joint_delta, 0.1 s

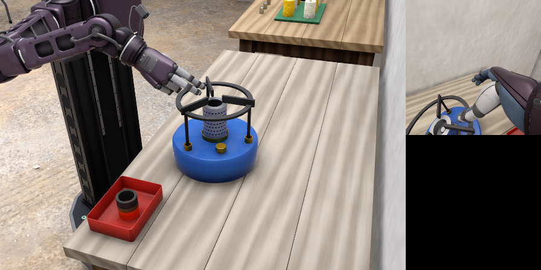R joints 84 62 -69 105 76 -50 79, 575 -170 1072, 20 71 -67, 96 -28 0, 71, tips 12 -3 104, 20 81 105, 5 81 105, -8 34 55, -18 33 50. Torso joints 605. Base. Camera 1173 -723 1474, -59 58 -55, 72 70 -3

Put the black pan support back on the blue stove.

done
